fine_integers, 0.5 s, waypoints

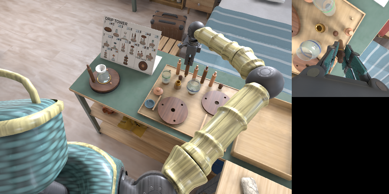R 858 -438 162, -1 0 -100, 97 -26 -1, 20. Camera 1 -215 1065, 54 3 -84, 3 -100 -2
85791,-43765,16159,-24877,-19096,50,2011

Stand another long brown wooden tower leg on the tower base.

85928,-41633,31286,-24871,-19094,51,14
